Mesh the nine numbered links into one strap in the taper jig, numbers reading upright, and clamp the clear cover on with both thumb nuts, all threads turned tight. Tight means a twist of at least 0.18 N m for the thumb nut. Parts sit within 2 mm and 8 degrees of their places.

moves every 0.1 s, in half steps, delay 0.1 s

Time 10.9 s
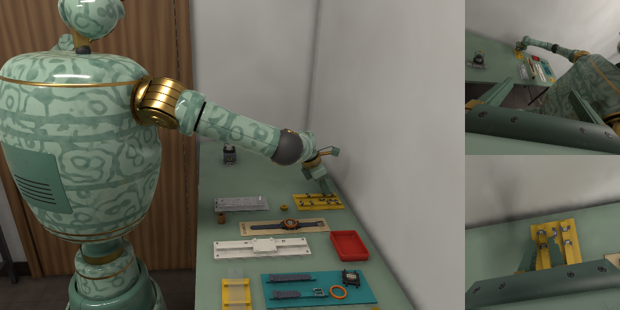C526 R583669523547588505510500401023e531596457 L391573571580530448461461417110e298593561

R497508500
R500506500
R501504498
hold
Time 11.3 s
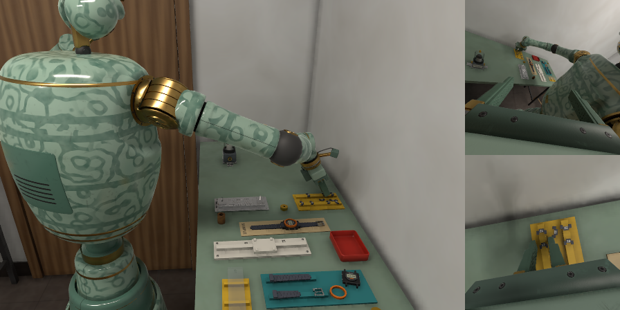C526 R583671523547588504510500400023e531597458 L391573571580530448461461417110e298593561

R498500499
R500500500500500500490
R500500500
hold
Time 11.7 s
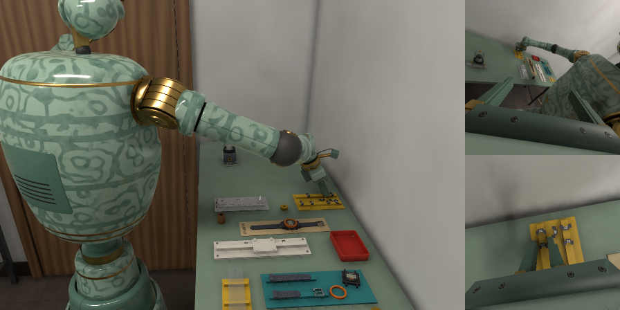C526 R583671523547588504510500400016e531597458 L391573571580530448461461417110e298593561

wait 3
R498498499
R498486499
R494474498
R473462496
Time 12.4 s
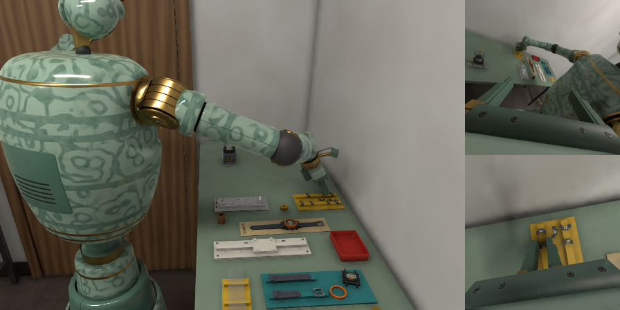C526 R583670523547588504510500400016e531597458 L391573571580530448461461417110e298593561

R447460492
R421472486500502500500
R399488484
R387498483499502502500
